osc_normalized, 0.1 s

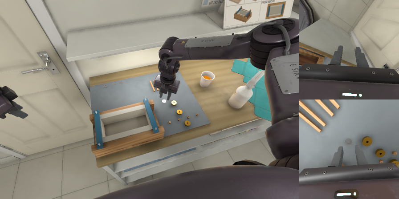R 544 -223 60, 0 0 -100, -63 -78 0, 30. L 528 360 199, 17 0 -99, 85 51 14, 32. Base. Head -16 54. Camera 128 -19 661, 56 -16 -81, -28 -96 0

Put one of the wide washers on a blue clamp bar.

[0.006, -0.003, -0.008, 0.000, 0.002, -0.008, 0.46, 0.000, 0.000, 0.000, 0.000, 0.000, 0.000, 0.43, 0.000, 0.000, 0.000, 0.000, 0.000]
